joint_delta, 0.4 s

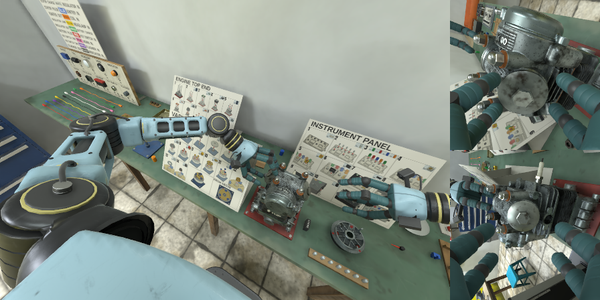R joints 22 32 -9 104 93 -93 113, 454 -128 1055, -2 84 -54, 17 -53 -83, 60, tips 18 -38 131, 19 38 131, -19 38 131, -19 -39 131. L joints 57 61 -73 108 122 -47 -48, 444 81 1011, 3 -84 -54, -32 51 -80, 55, tips 19 39 130, 19 -32 131, -19 -33 130, -19 35 131. Torso joints 767. Base. Head 31 49. Camera 120 43 1464, 56 34 -75, 52 -85 0

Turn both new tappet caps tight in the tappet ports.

R500499498502498501502501t500500500i500500500m500501500r500500500 L516567525522559452583505t500500501i500494500m500490502r500504501 B500500500
